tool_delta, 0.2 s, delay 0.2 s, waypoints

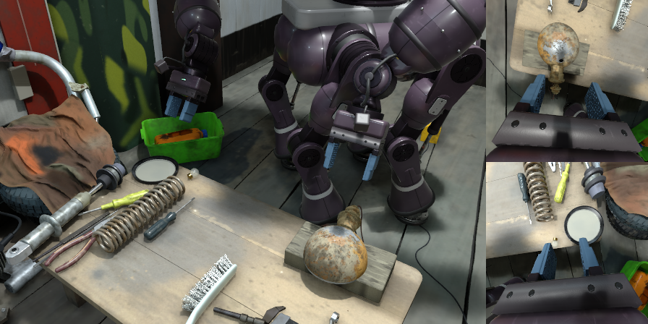R -166 498 981, -34 82 -46, -81 -1 59, 40. L 204 466 688, -24 90 -37, -86 -2 51, 67. Camera 662, 0 55 84, 100 0 0

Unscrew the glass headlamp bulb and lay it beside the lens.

done
